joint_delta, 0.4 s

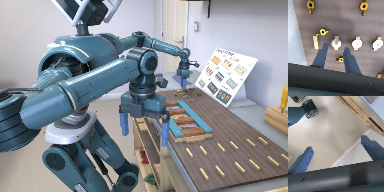R joints 91 86 -75 133 -79 101 -22, 299 -331 194, 0 0 -100, 94 -34 0, 110. L joints 103 72 -118 86 -85 75 20, 451 475 63, 0 0 -100, 13 -99 0, 36. Torso joints 378. Base. Camera 368 -844 515, -12 92 -36, 99 12 -2

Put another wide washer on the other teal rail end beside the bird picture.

L466490495490498463496500 B500500500
